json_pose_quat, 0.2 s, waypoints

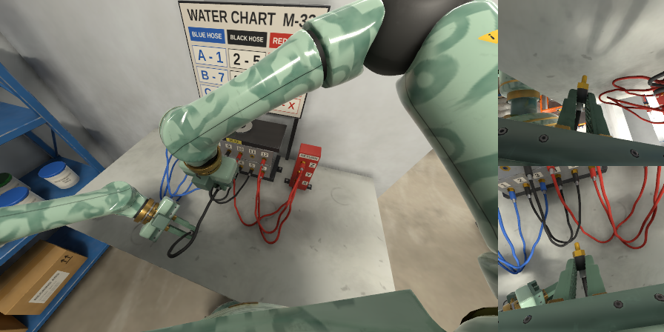R 396 37 223, 22 -10 -97, -43 -90 -1, 14. L 344 148 65, -25 -71 -66, 73 -59 36, 14. Base. Camera 134 -8 579, 66 -8 -75, -12 -99 0
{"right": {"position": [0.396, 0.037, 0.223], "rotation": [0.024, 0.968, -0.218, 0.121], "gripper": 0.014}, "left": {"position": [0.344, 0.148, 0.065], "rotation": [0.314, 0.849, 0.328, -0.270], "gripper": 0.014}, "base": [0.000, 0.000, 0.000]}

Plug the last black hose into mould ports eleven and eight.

{"right": {"position": [0.408, 0.024, 0.220], "rotation": [0.024, 0.968, -0.219, 0.120], "gripper": 0.000}, "left": {"position": [0.377, 0.157, 0.099], "rotation": [0.245, 0.898, 0.282, -0.230], "gripper": 0.000}}
